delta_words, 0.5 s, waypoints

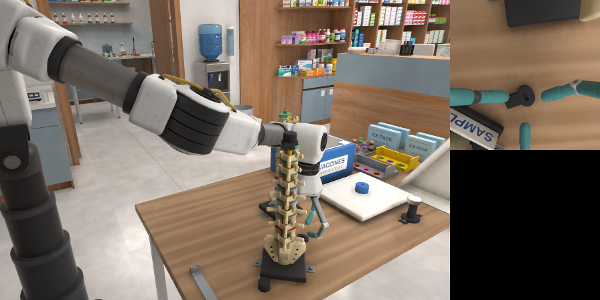R 207 551 727, 0 100 0, 99 0 -13, 48, tips 0 -30 167, 26 15 167, -26 15 168. Base. Camera 566, -1 36 93, 100 3 0

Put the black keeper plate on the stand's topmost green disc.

R right 1 down 40 near 1 close 18t500510500i492495500m509495500 B500500500
